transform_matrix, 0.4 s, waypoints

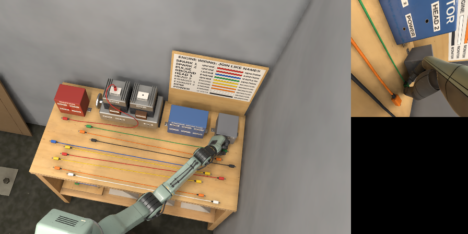R 767 -398 18, 11 -60 -79, 99 14 3, 1, tips 19 43 149, 21 73 151, 8 52 90, -14 48 80. Base. Camera 36 -247 1746, 43 8 -90, 30 -95 6
matrix: -0.089 0.990 0.109 0.767 0.784 0.137 -0.605 -0.398 -0.614 0.032 -0.789 0.018; gripper: 0.001; thumb: 0.019 0.043 0.149; index: 0.021 0.073 0.151; middle: 0.008 0.052 0.090; ring: -0.014 0.048 0.080
base: 0.000 0.000 0.000

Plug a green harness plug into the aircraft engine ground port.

matrix: -0.092 0.990 0.104 0.766 0.786 0.136 -0.603 -0.398 -0.611 0.026 -0.791 0.015; gripper: 0.000; thumb: 0.024 0.078 0.133; index: 0.028 0.036 0.133; middle: 0.008 0.053 0.085; ring: -0.014 0.048 0.076
